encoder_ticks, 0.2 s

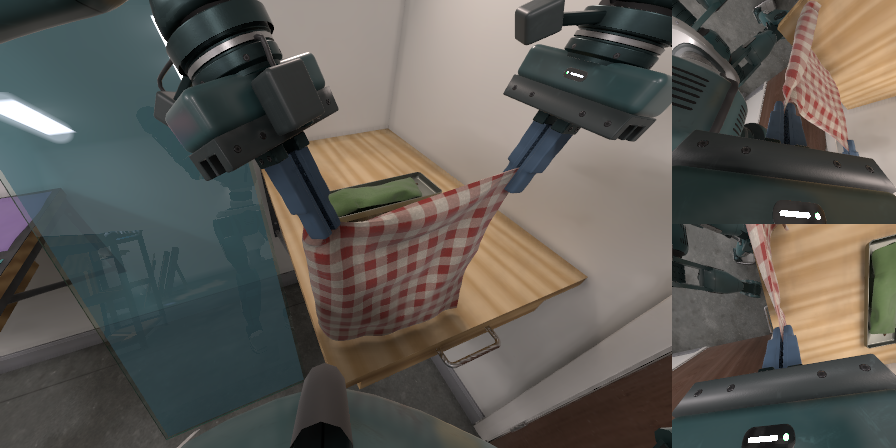R joints 113 59 -80 111 121 -103 -49, 365 -218 1087, -2 21 -98, 94 33 5, 2. L joints 114 32 -80 112 136 -79 137, 287 4 1099, -27 -42 -87, 80 -60 4, 3. Torso joints 317. Base. Head -2 42. Camera 113 -3 1251, 74 -3 -67, -4 -100 0
3338,2718,1143,3313,3429,872,1492,2,3349,2417,1132,3321,3601,1151,3609,3,317,0,0,2048,2024,2525

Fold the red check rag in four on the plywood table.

3338,2719,1144,3314,3429,872,1492,3,3348,2417,1133,3319,3602,1150,3607,6,317,0,0,2048,2024,2525
